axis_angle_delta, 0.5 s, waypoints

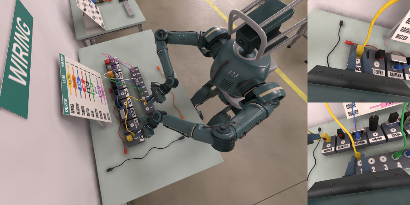R 536 -74 906, 77 2 -63, 1 -100 -1, 15. L 670 98 906, 74 -1 -68, -1 -100 1, 15. Base. Camera 615 372 1740, -12 -46 -88, -94 34 -5

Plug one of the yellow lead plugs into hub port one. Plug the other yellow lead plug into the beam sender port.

right position: -0.1 0.3 -1.8; rotation: -0.49 0.87 0.00 0.5; gripper: 0.0
left position: 0.0 -0.4 -1.9; rotation: 0.25 0.97 0.00 0.7; gripper: 0.0
base: 0.0 0.0 0.0
